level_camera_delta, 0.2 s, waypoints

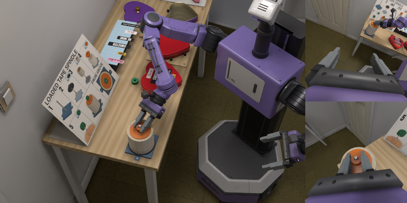R -114 1380 924, -56 56 -61, -73 0 68, 29. L 335 1217 694, -79 61 12, 8 -10 99, 94. Base. Camera 1524, -3 79 61, 100 4 0

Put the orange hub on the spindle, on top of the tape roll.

R500500500500500500521 L500500500 B500500500
